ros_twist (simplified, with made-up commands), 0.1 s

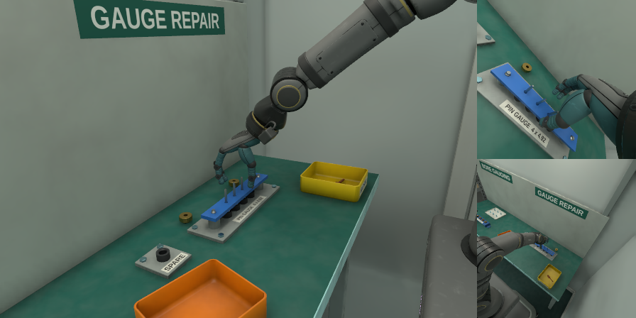R 531 14 863, 0 -1 -100, 100 5 0, 51, tips 13 7 105, 20 71 106, 5 71 105. Base. Camera 199 552 1142, 48 -80 -35, -86 -51 -3

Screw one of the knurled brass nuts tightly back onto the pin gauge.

twist: {linear: {x: 0.086, y: -0.113, z: 0.041}, angular: {x: -0.01, y: 0.04, z: 1.35}}
gripper: {position: 0.051}
thumb: {thumb_x: 0.000, thumb_y: 0.000, thumb_z: 0.000}
index: {index_x: 0.000, index_y: 0.000, index_z: 0.000}
middle: {middle_x: 0.000, middle_y: 0.000, middle_z: 0.000}
cmd_vel: {linear: {x: 0.000, y: 0.000}, angular: {z: 0.00}}
